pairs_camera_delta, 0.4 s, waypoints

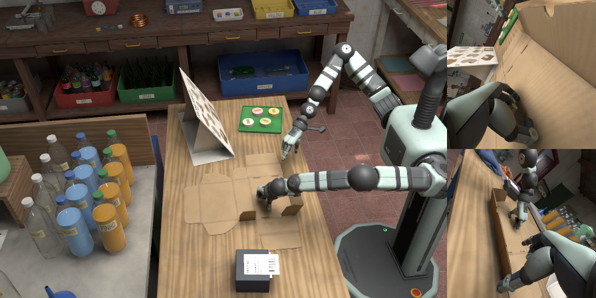R 279 25 1730, -9 84 54, -70 34 -63, 54, tips 13 -6 104, 13 85 105, 5 37 63, -8 34 56. L 166 218 1644, -9 80 60, 32 59 -74, 25, tips 13 -13 90, 14 -65 90, 5 -37 63, -9 -34 55. Base. Camera 2069, -5 -75 -65

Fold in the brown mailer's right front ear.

R: position x=-4 y=+15 z=+10 rotation rx=-0.4 ry=+0.8 rz=+0.8 grip=-6 thumb thumb_x=+0 thumb_y=+4 thumb_z=-1 index index_x=+0 index_y=-5 index_z=-2 middle middle_x=+1 middle_y=+0 middle_z=+0 ring ring_x=+0 ring_y=+0 ring_z=+0 | L: position x=+3 y=+16 z=+11 rotation rx=-1.5 ry=+0.8 rz=-1.0 grip=+10 thumb thumb_x=+2 thumb_y=+2 thumb_z=+1 index index_x=-3 index_y=-15 index_z=+5 ring ring_x=+0 ring_y=+0 ring_z=+0 | base forward=+0 left=+0 turn_left=+0.0
